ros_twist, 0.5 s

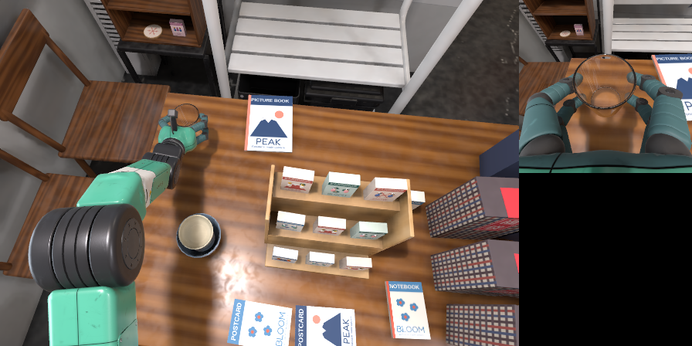R 688 -453 102, 64 -55 -54, -66 -75 0, 64, tips 19 -41 146, 18 39 146, -18 39 146, -18 -40 146. Camera 187 -326 837, 31 -24 -92, -62 -79 -1

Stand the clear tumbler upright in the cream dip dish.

twist: {linear: {x: -0.104, y: 0.059, z: 0.167}, angular: {x: 0.00, y: 0.00, z: -0.42}}
gripper: {position: 0.049}
thumb: {thumb_x: 0.000, thumb_y: 0.000, thumb_z: 0.000}
index: {index_x: 0.000, index_y: 0.000, index_z: 0.000}
middle: {middle_x: 0.000, middle_y: 0.000, middle_z: 0.000}
ring: {ring_x: 0.000, ring_y: 0.000, ring_z: 0.000}
